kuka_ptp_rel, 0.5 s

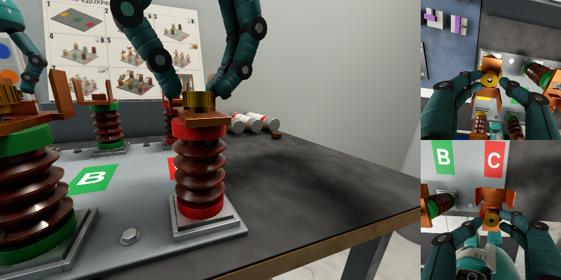R joints 115 62 -58 135 -70 96 15, 325 -104 151, 2 0 -100, -6 -100 0, 28, tips 0 -23 145, 12 22 146, -12 22 146. L joints 124 48 -82 64 -76 94 -50, 621 135 151, -1 -1 -100, -6 -100 1, 28, tips 0 23 146, 12 -22 146, -12 -22 147. Torso joints 393. Base. Camera 180 -43 143, 85 -44 -29, -46 -89 0

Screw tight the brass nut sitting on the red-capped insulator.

R: PTP_REL {A1 0.09, A2 -0.33, A3 -0.62, A4 0.30, A5 -0.71, A6 -0.11, A7 2.48}
R: GRIP(18.6)
R: SET_thumb({thumb_x 0.0, thumb_y 1.1, thumb_z 0.1})
R: SET_index({index_x 0.0, index_y -0.2, index_z 0.2})
R: SET_middle({middle_x 0.0, middle_y -0.2, middle_z 0.3})
L: PTP_REL {A1 -0.30, A2 0.08, A3 -0.06, A4 0.54, A5 -0.38, A6 -0.31, A7 -0.99}
L: GRIP(5.5)
L: SET_thumb({thumb_x 0.0, thumb_y -1.2, thumb_z -0.6})
L: SET_index({index_x 0.0, index_y 0.3, index_z 0.2})
L: SET_middle({middle_x 0.0, middle_y 0.7, middle_z -0.6})
